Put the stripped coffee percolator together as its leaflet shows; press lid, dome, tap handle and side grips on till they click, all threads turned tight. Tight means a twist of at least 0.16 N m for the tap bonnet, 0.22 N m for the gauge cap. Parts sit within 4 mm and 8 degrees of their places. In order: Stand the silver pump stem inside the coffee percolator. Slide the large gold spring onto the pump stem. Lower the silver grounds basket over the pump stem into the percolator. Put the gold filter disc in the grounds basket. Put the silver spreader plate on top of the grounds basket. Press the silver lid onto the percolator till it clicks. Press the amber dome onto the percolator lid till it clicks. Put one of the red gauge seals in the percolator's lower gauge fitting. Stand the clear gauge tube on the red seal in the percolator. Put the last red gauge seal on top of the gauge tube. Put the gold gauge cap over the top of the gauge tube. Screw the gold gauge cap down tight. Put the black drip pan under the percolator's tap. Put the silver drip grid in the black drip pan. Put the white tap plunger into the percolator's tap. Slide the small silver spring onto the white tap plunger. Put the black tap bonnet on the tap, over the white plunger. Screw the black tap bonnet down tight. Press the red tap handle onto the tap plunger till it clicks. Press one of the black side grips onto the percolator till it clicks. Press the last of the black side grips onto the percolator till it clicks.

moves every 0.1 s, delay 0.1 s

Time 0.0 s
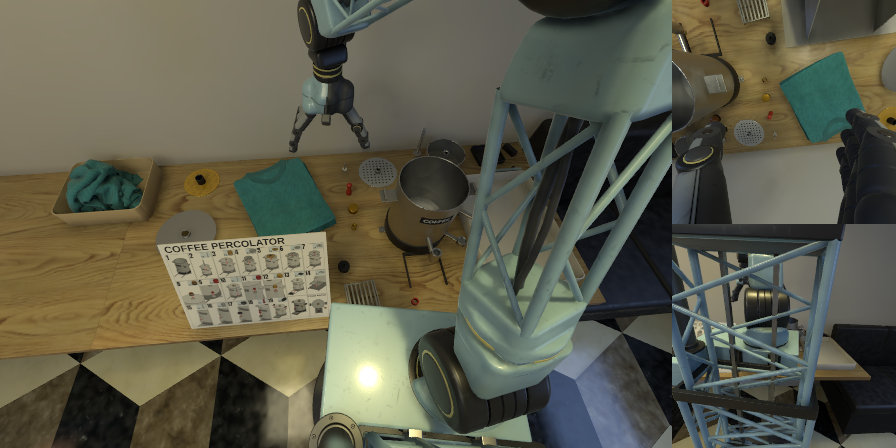C560 R496636393500600501400500508152t500408676i530590678m500590678r470590678e540508304

hold
R503501502500501500500t500503500i500497500m500497500r500497500
R508503505500502500500t500507500i500493500m500493500r500493500
R514505510500504500500t500510500i500490500m500490500r500490500
R518506513500506500500t500510499i500490499m500490499r500490499
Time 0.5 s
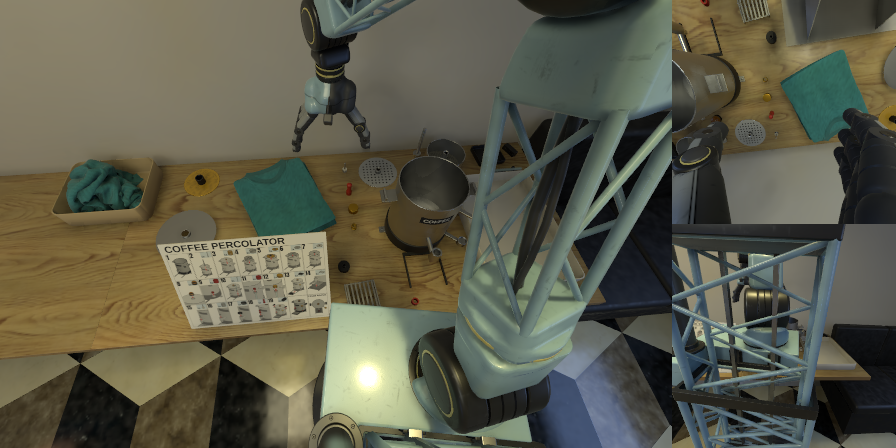C560 R497637394500600501400500509152t500411676i530587679m500587679r470587679e540508305

R522508516500508500500t500509499i500490499m500490499r500490499
R525509518500510501500t500508500i500490500m500490500r500490500
R527510519500512501500t500507500i500489500m500489500r500489500
R528510520500513500500t500507500i500489500m500489500r500489500
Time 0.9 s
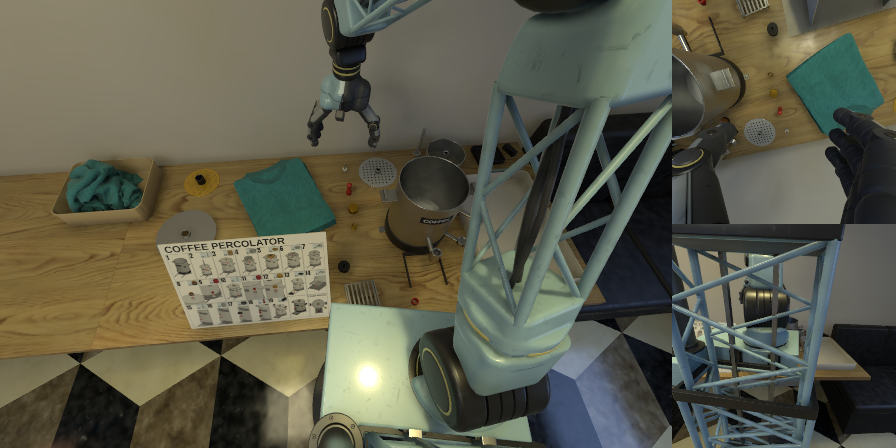C560 R507640402499600500403499522125t500423676i530572678m500572678r470572678e542510309

R526509519501513500500t500507500i500489500m500489500r500489500
R525510519501514500500t500507499i500489500m500489500r500489500
R526509518501514500500t500508499i500488500m500488500r500488500
R525509518500515500500t500509499i500488500m500488500r500488500
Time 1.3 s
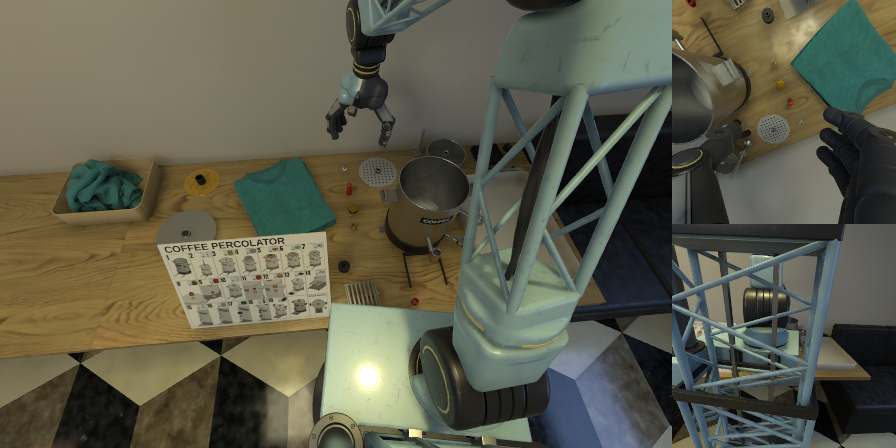C560 R516644409499600501408499538106t500430676i530560678m500560678r470560678e544512314

R525509518500515501500t500509500i500488500m500488500r500488500
R525509518501515501500t500510500i500488500m500488500r500488500
R525509517501515500500t500511500i500488500m500488500r500488500
R524509517501516500500t500511500i500488500m500488500r500488500
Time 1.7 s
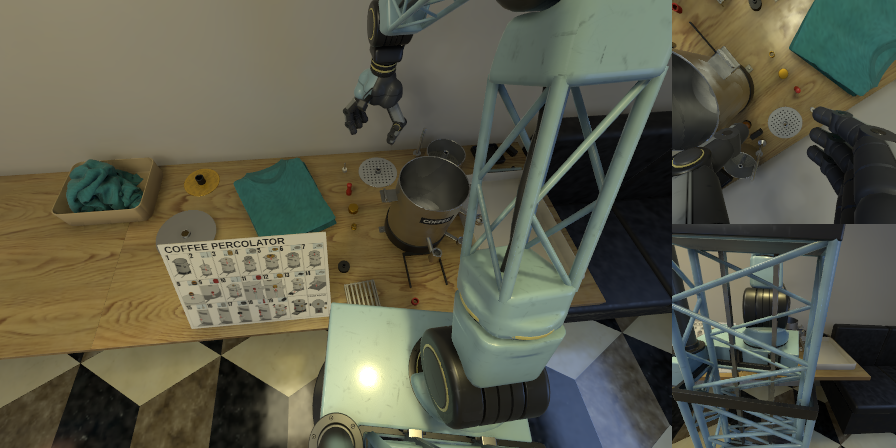C560 R528648417498600502419497559079t500441676i530544678m500544678r470544678e545515320

R524509518501516500500t500510500i500489500m500489500r500489500
R525509517501516500500t500511500i500488500m500488500r500488500
R524508517501516500500t500511500i500494500m500494500r500494500
R523508517500516500500t500512500i500495500m500495500r500495500
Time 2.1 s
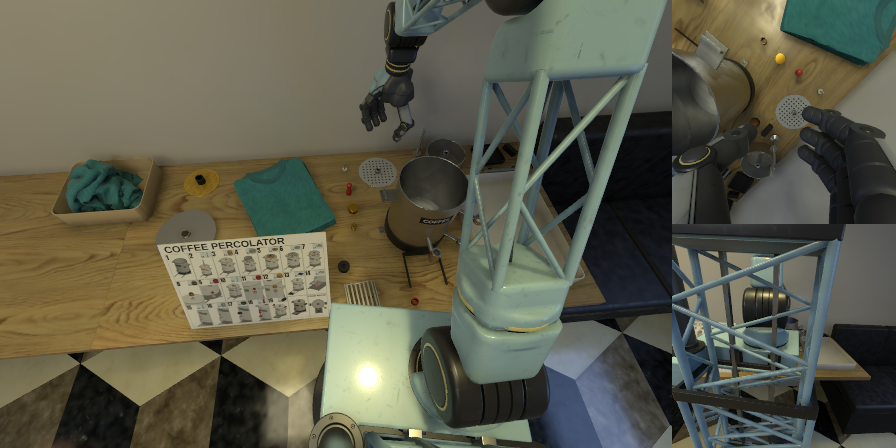C560 R536651423498600502433497574057t500452676i530532678m500532678r470532678e546518325

R523510517500516500500t500512500i500496500m500496500r500496500
R525509518501516500500t500512500
R525509517501515500500t500501500i500499500m500499500r500499500
R525508518501515500500t500511497i500493498m500493498r500493498
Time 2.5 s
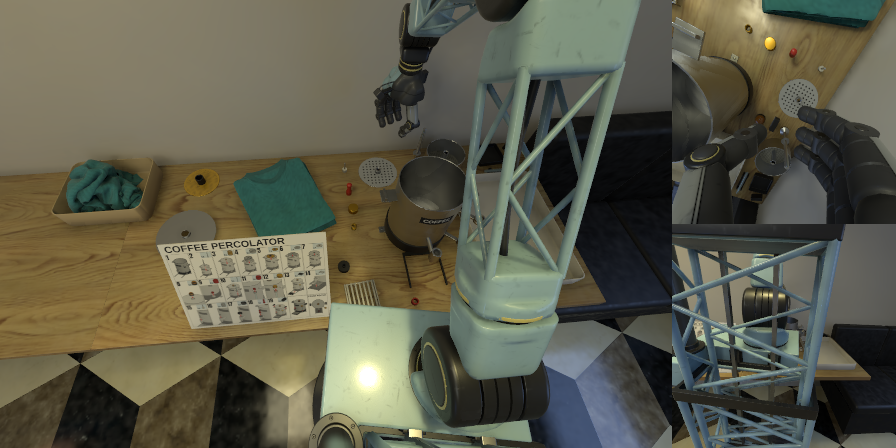C560 R547655431499600503454496589036t500466676i530526678m500526678r470526678e548522332

R524510518501515500500t500502500i500499500m500499500r500499500
R524509518501515500500t500504500i500501500m500501500r500501500
R525509517501515500500t500500501i500502501m500502501r500502501
R526509518501514500500t500512496i500494498m500494498r500494498
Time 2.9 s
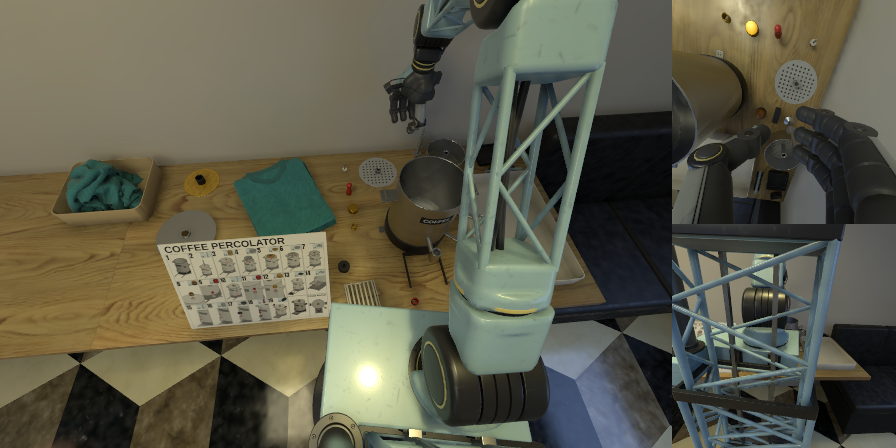C560 R556659438499600504471496596031t500470675i530524678m500524678r470524678e550527338

R526510519501514500500t500500501i500501500m500501500r500501500
R526510519501513500500t500502500i500499500m500499500r500499500
R527510519501512500500t500497502i500504501m500504501r500504501
R527510520501511500500
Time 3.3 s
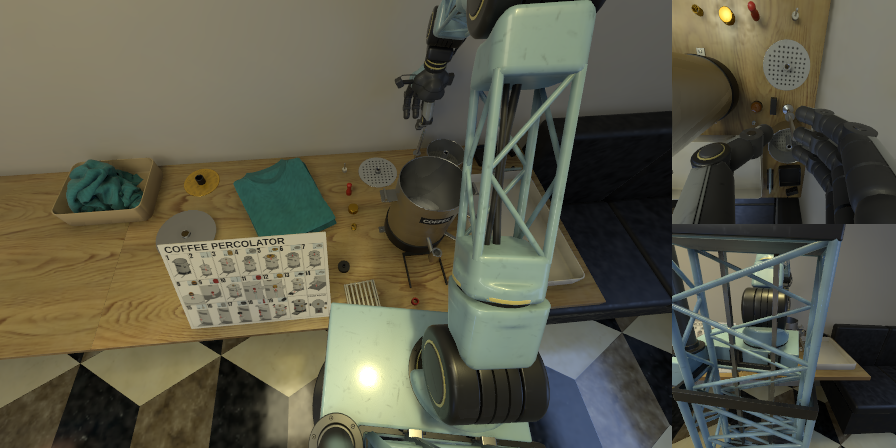C560 R568663446500600505493495600027t500473675i530523677m500523677r470523677e552533345

R525510518501510500500
R521511515501509500500
R515511510501506499500
R507513505501503499500
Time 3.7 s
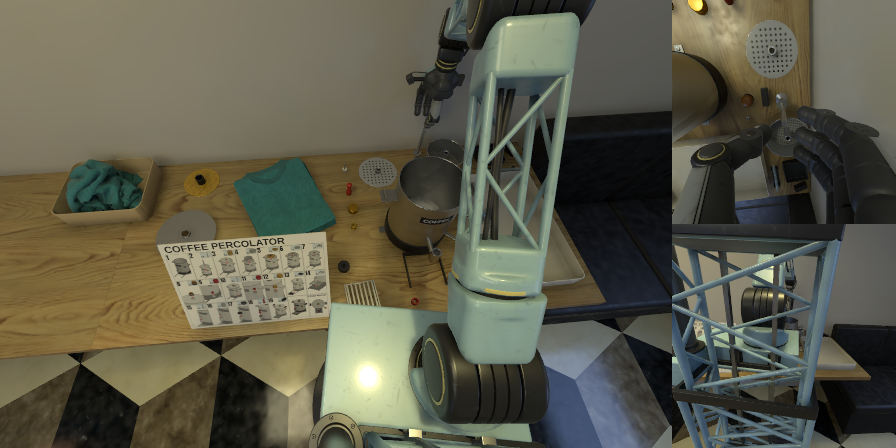C560 R578667453500600505507495600029t500472676i530525678m500525678r470525678e555540351

R502510502t500501500e497505505
R500506500t500507498i500497499m500497499r500497499e497503502
R500501500t500501500i500499500m500499500r500499500e498501501
R500500499500500500500t500505499i500498500m500498500r500498500
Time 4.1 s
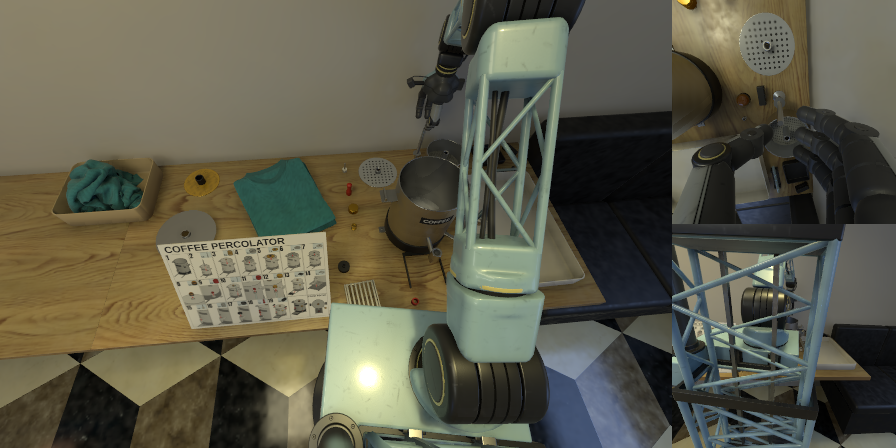C560 R579671454501600506508494599026t500475675i530524677m500524677r470524677e555542354

Rt500511497i500495499m500495499r500495499
R500500500t500501500i500500501m500500501r500501500
Rt500496501r500501501
Ri500502501m500502501
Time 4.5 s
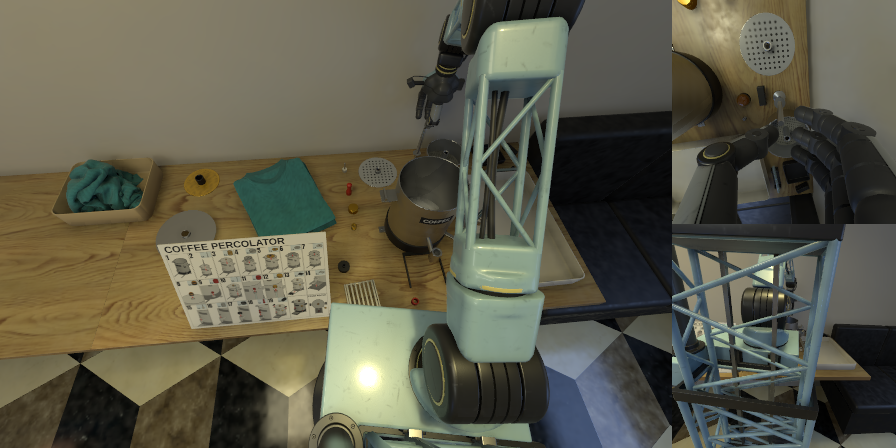C560 R579671454501600506508494599019t500480674i530522678m500522678r470522677e555542354

hold
hold
R500502499
R500512498
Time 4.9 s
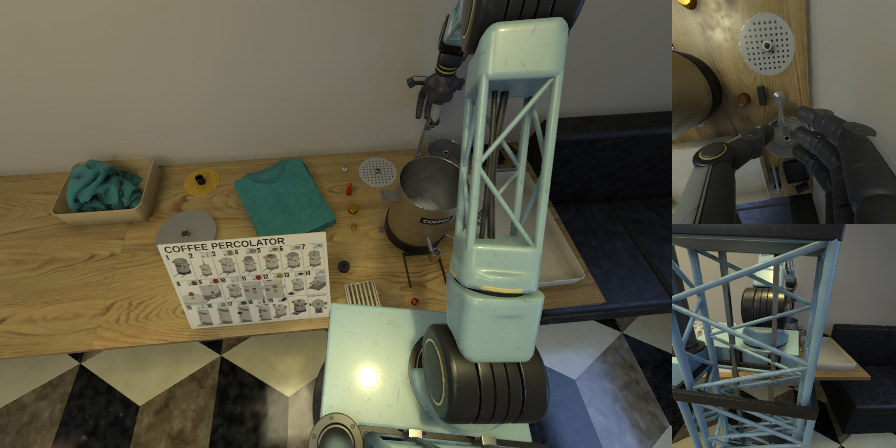C560 R579671454501600506508494599025t500475675i530523678m500523678r470524678e555542354

R500523497t500501501i500498500m500498500r500498500
R500529497t500504501i500495500m500495500r500495500
R500526499r500495500
R499515499t500502500i500499500m500499500r500499500
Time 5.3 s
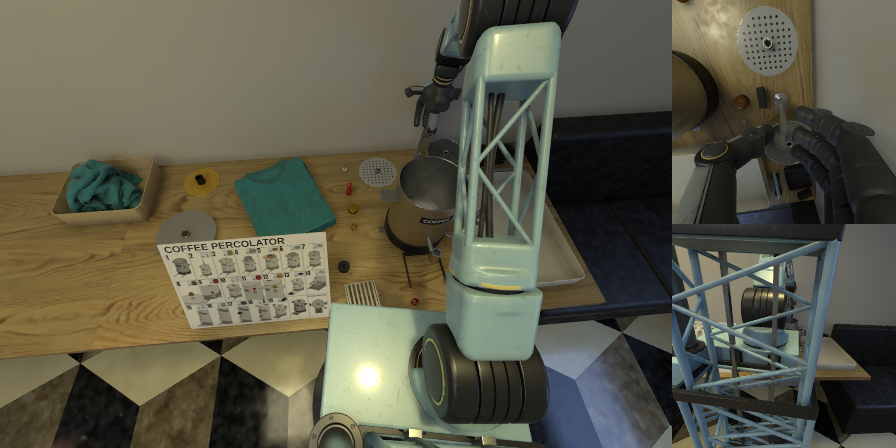C560 R579680453501600506508494600021t500476676i530521678m500521678r470521678e555545356

R500505500t500505498i500497499m500497499r500497499
Rt500502499i500499500m500499500r500499500
Rt500505498i500498499m500498499r500497499
Rt500502500i500498500m500498500r500498500
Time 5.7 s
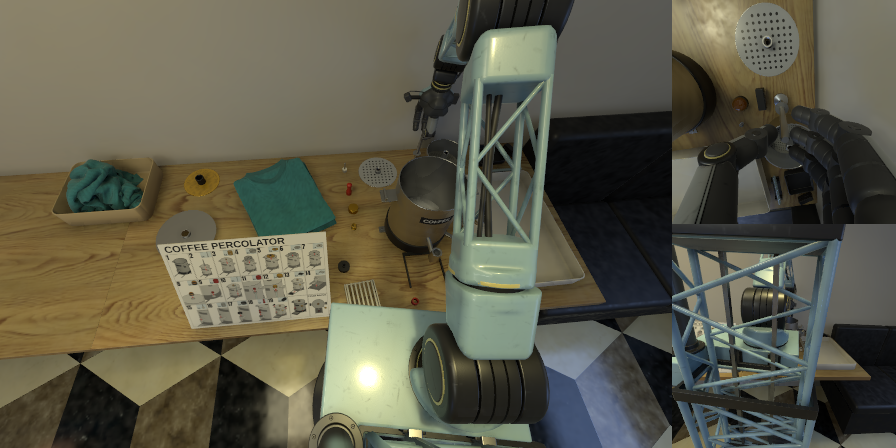C560 R579682453501600506508494599015t500480675i530518678m500518678r470519678e556547357

Rt500503501i500496500m500496500r500495500
Rt500503501
Ri500496500m500496500r500496500
Ri500496500m500501500r500495500
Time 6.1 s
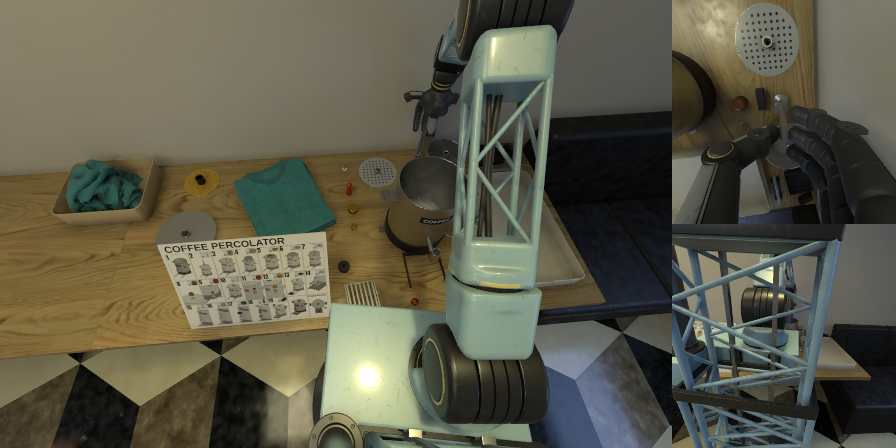C560 R579682453501600506508494599010t500483676i530515678m500516678r470514678e556547357

Rt500499500i500496500m500501500
Ri500496500r500495500
Ri500496500r500495500
Rt500501500i500499500r500499500
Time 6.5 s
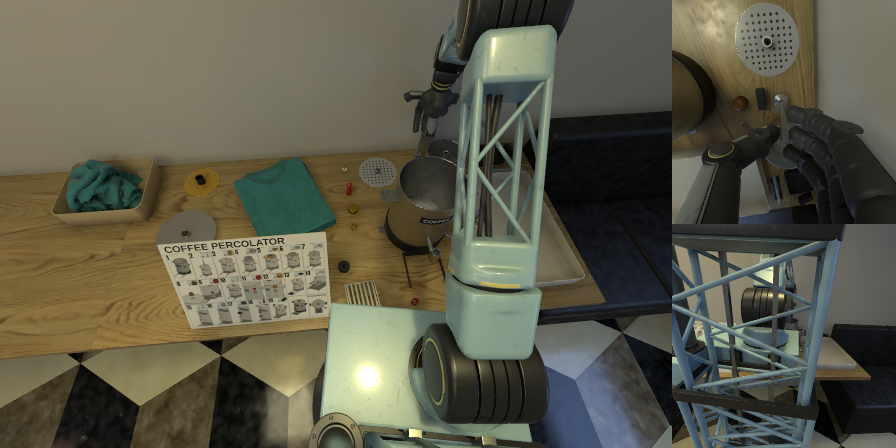C560 R579682453501600506508494599011t500482676i530510678m500516678r470509678e556547357

Rt500504499m500498500
Rt500502500i500499500r500499500
Ri500497500m500495500
Rt500502499i500499500m500498499
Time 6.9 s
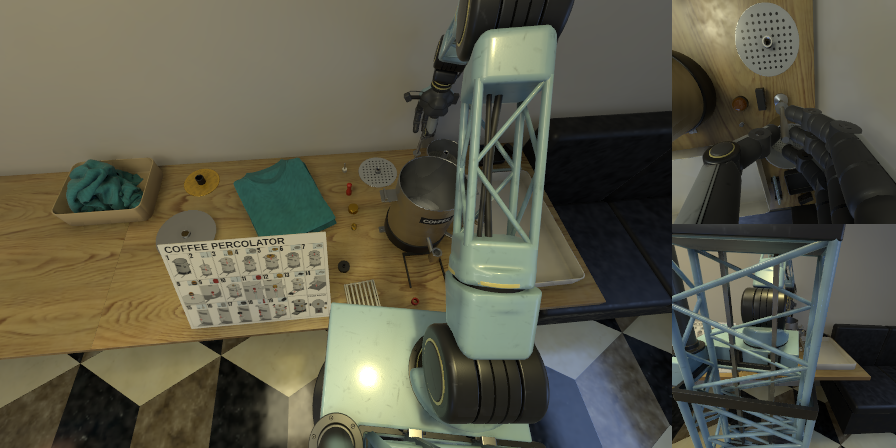C560 R579682453501600506508494599009t500483676i530509678m500516679r470508678e556547357

Rt500505498i500499499m500497499r500498499
Rt500508497i500498499m500497498r500497499
Ri500498499m500496498
Ri500498499m500495498
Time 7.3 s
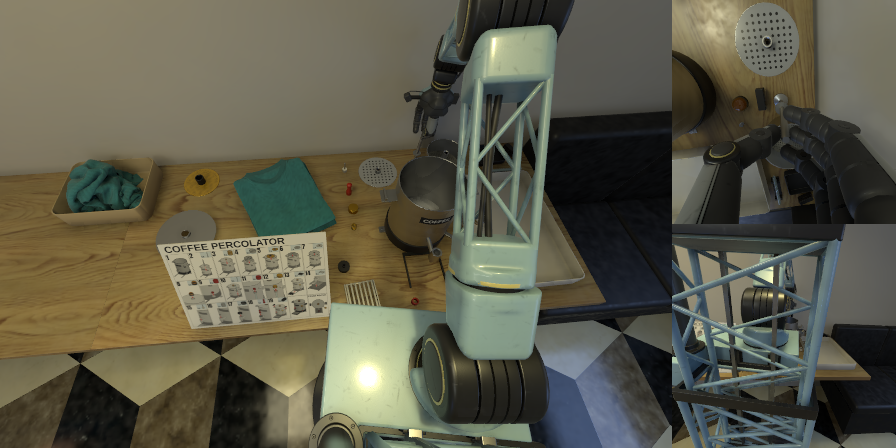C560 R579682453501600506508494599008t500485675i530507677m500516678r470506677e556547357

Rm500493498r500498499
hold
Ri500499500
R500497500
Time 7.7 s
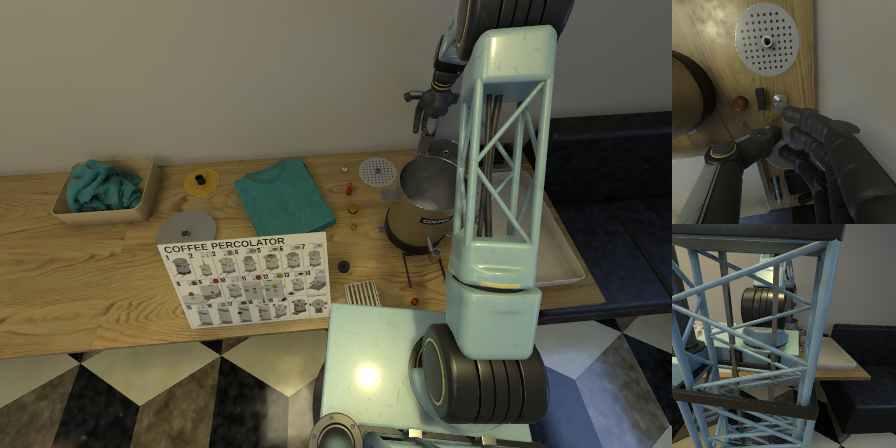C560 R579682453501600506508494599007t500486675i530506676m500516678r470504676e556547357

R500484499
R499468497500502500500
R498451488500506500500
R497442478500510500500
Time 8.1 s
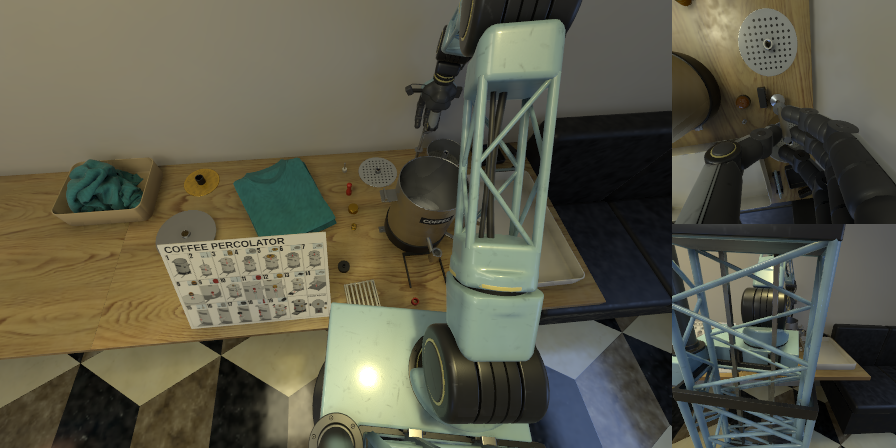C560 R579674452501600506510494599007t500486675i530505676m500517679r470503676e555544355

R497437471500514500500
R497437468499516500500
R496439469499517500500
R496440470499519500500
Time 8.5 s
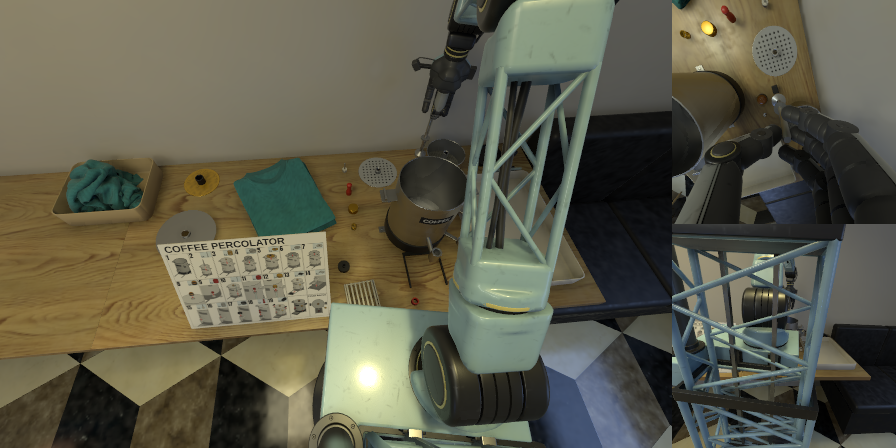C560 R577649441502600506529493595007t500486675i530505676m500517679r470503676e551528339

R497440470499520500500
R497441470499520500500
R497442469499521500500
R496444466499522500500
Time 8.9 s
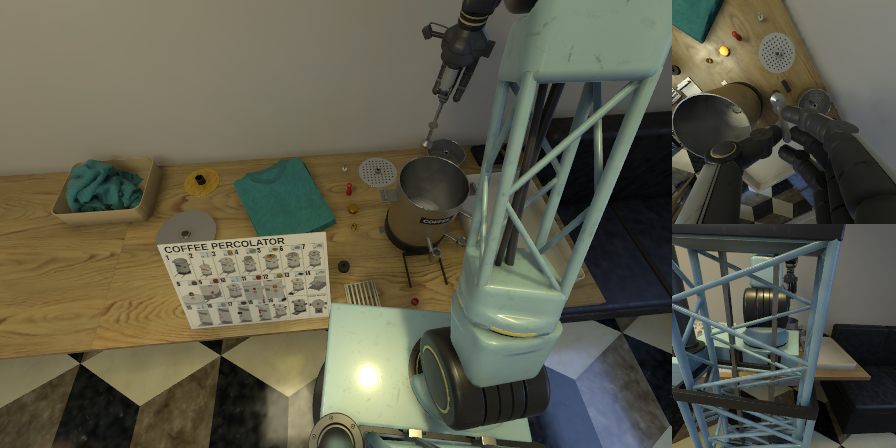C560 R576625429503600506554493584007t500486675i530505676m500517679r470503676e548516322

R495451459499522500500
R494462451499522500500m500492497
R494477443499521500500
R494490436498520500500
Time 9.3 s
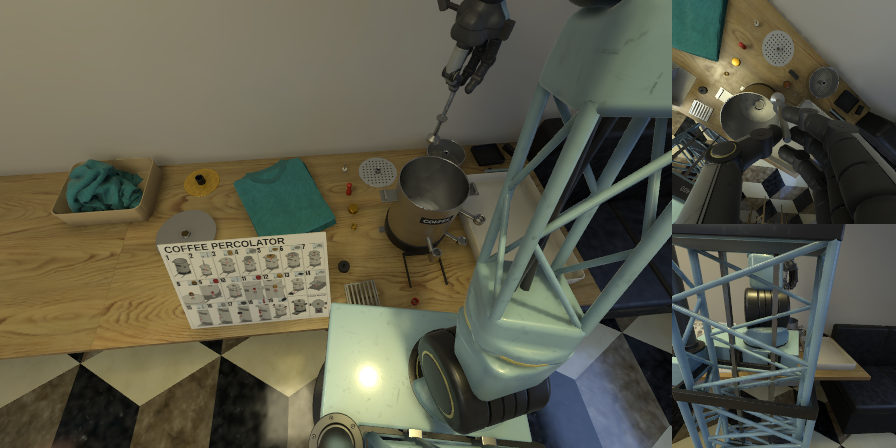C560 R574609414504600505574493567007t500486675i530505676m500517679r470503676e547507302

R493502433498517500500
R493510435499514500500
R495527454499509500500
R497542476499505500500
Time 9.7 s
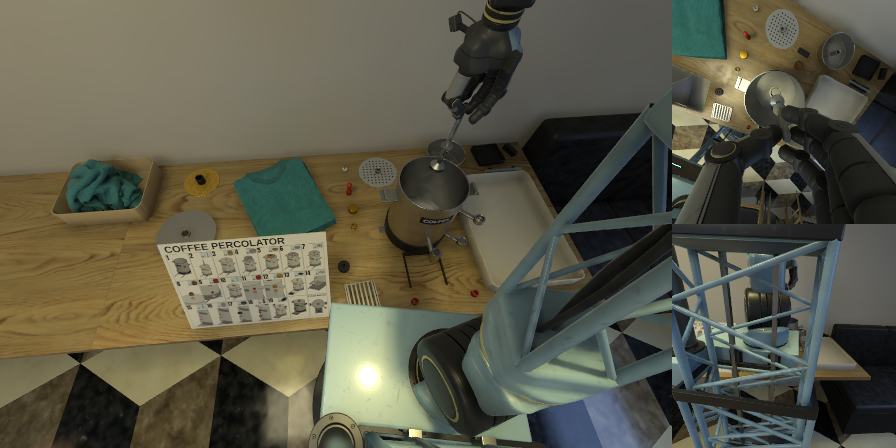C560 R571609385505600504589493545007t500486675i530505676m500516679r470503676e552500278

R498552494
R499552499
R501549498
R501550499e487507531
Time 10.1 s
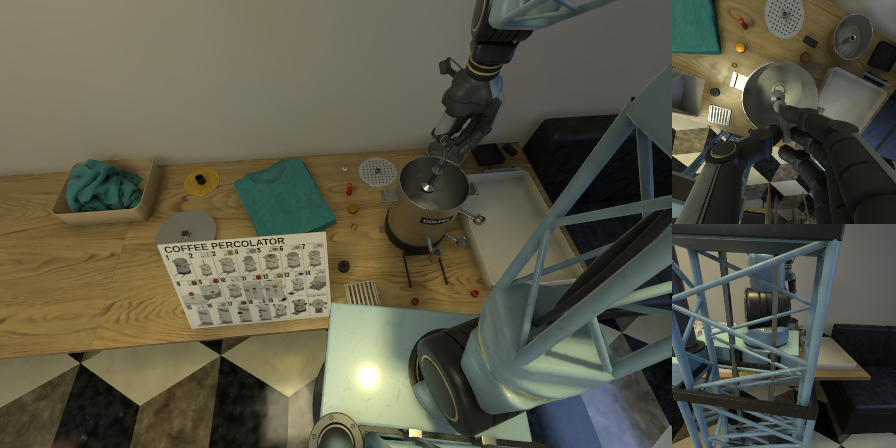C560 R570629382505600503590494543007t500486675i530505676m500516679r470503676e551501281

R500550500e487508533
R499549500
R500544500
R501537499
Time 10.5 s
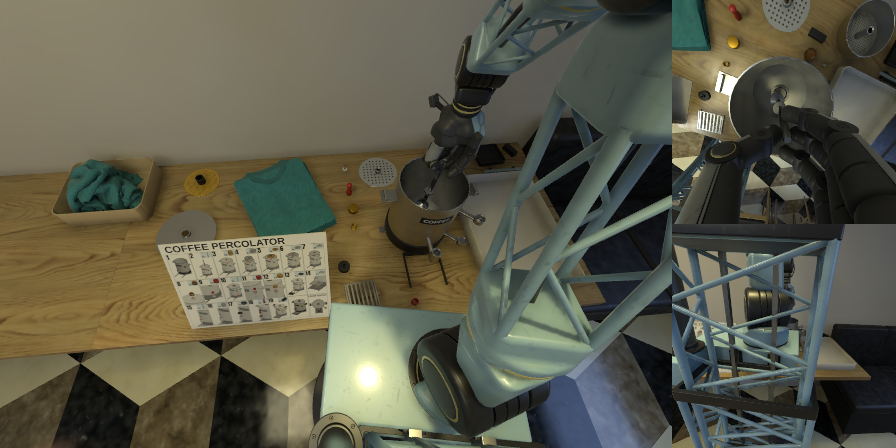C560 R571650382505600502590494543007t500486675i530505676m500516679r470503676e546504294

R500521500
R500507499
hold
hold
